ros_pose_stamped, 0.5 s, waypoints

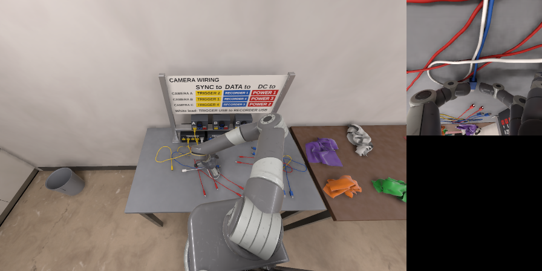R 491 -16 14, 9 -43 -90, 100 5 8, 15, tips 0 -19 154, 30 124 157, 0 20 160, -30 124 158. Base. Camera 14 145 989, 61 -9 -79, -14 -99 0
pose: {position: {x: 0.4913, y: -0.0157, z: 0.0143}, orientation: {x: 0.678, y: 0.699, z: -0.126, w: 0.187}}
gripper: {position: 0.0154}
thumb: {thumb_x: 0.0000, thumb_y: -0.0192, thumb_z: 0.1538}
index: {index_x: 0.0303, index_y: 0.1244, index_z: 0.1573}
middle: {middle_x: 0.0000, middle_y: 0.0195, middle_z: 0.1596}
ring: {ring_x: -0.0303, ring_y: 0.1239, ring_z: 0.1578}
base: {forward: 0.0000, left: 0.0000, turn_left: 0.000}

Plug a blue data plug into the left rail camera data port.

pose: {position: {x: 0.4915, y: -0.0076, z: 0.0102}, orientation: {x: 0.678, y: 0.700, z: -0.126, w: 0.188}}
gripper: {position: 0.0224}
thumb: {thumb_x: 0.0000, thumb_y: -0.0252, thumb_z: 0.1596}
index: {index_x: 0.0303, index_y: 0.1252, index_z: 0.1568}
middle: {middle_x: 0.0000, middle_y: 0.0205, middle_z: 0.1600}
ring: {ring_x: -0.0303, ring_y: 0.1248, ring_z: 0.1572}
base: {forward: 0.0003, left: 0.0000, turn_left: 0.000}
